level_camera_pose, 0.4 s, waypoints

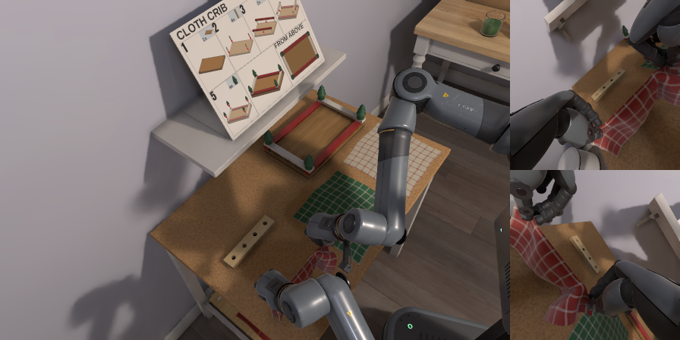R 99 921 494, 16 97 17, -85 5 52, 0, tips 16 41 124, 24 51 125, 6 45 122, -14 43 56. L -25 924 350, 2 100 0, 66 -1 -76, 0, tips 18 -43 123, 25 -60 125, 6 -56 124, -14 -43 56. Base. Camera 1058, -7 77 63, 100 9 0
R525730374516597517415505552000t500500500i500500500m500500500r500500500 L494731337502600500566499424000t500500500i500500500m500500500r500500500 B500500500

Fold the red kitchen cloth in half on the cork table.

R522734376515598516415505552000t503523491i499487495m500494496 L490735339501600499566499425001t501481491i499511496m500508496
